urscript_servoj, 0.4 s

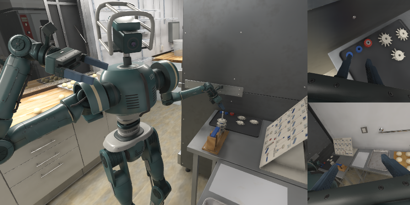R joints 43 78 42 134 -52 87 31, 230 -243 553, 67 65 -37, 67 -74 -9, 110. L joints -34 27 66 102 -143 71 13, 159 711 72, 30 49 -82, 86 -51 1, 36. Torso joints 487. Base. Camera 721 -463 677, -68 60 -41, 68 73 -5
servoj([0.7454, 1.3568, 0.7383, 2.3421, -0.9097, 1.5175, 0.5456]) # right
rq_move(0) # right
servoj([-0.5926, 0.4694, 1.1581, 1.7781, -2.4983, 1.2423, 0.2192]) # left
rq_move(172) # left
set_torso([0.487])
set_base([0.000, 0.000, 0.0000])

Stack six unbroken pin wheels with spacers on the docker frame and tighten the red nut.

servoj([0.7443, 1.3505, 0.7416, 2.3456, -0.9119, 1.5220, 0.5479]) # right
servoj([-0.5163, 0.5046, 1.1445, 1.6535, -2.6161, 1.2183, 0.3102]) # left
set_torso([0.488])
